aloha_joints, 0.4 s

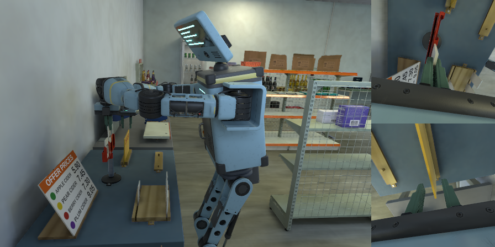R joints 90 47 -80 87 -98 91 129, 520 -303 200, 1 0 -100, 100 1 1, 35. L joints 99 2 -79 53 86 -94 -38, 563 -6 280, 0 -9 -100, -100 0 0, 4. Torso joints 505. Base. Camera 313 1137 619, -11 -96 -26, -99 10 4
[1.735, 0.028, -1.374, 0.932, 1.494, -1.645, -0.670, 0.03, 1.565, 0.813, -1.401, 1.513, -1.712, 1.588, 2.250, 0.31, 0.505, 0.000, 0.000, 0.000]

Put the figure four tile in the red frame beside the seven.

[1.677, 0.035, -1.389, 0.955, 1.458, -1.600, -0.662, 0.00, 1.565, 0.813, -1.401, 1.514, -1.712, 1.588, 2.250, 0.31, 0.505, 0.000, 0.000, 0.000]
